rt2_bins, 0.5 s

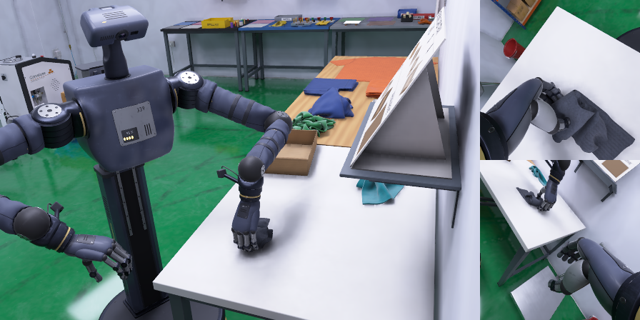R 452 -259 907, 9 15 -98, 49 85 17, 52, tips 15 13 125, 21 80 125, 4 80 125, -13 81 122, -27 83 109. L 472 146 826, -13 39 -91, -30 86 42, 43, tips 15 -18 124, 21 -76 125, 4 -76 125, -12 -77 121, -27 -78 109. Base. Camera 1333 -475 1575, -74 52 -42, 60 79 -8

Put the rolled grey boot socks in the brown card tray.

0 128 128 128 128 128 128 116 128 128 128 128 128 128 128 128 128 128 128 128 128 128 128 126 131 128 128 128 128 143 128 126 128 128 130 128 128 130 128 128 130 128 128 130 128 128 128 128
